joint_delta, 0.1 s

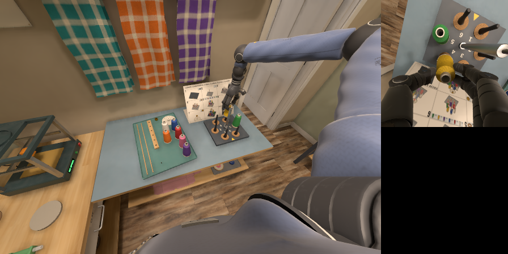R joints 113 57 -128 92 -72 11 14, 768 -550 174, 0 0 -100, -32 95 0, 35, tips 0 -29 176, 15 28 178, -15 28 178. Torso joints 778. Base. Camera 132 -34 763, 65 -21 -73, -31 -95 0

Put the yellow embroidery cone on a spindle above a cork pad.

R471498492497535485504485t500509497i500492498m500492498 B500500500
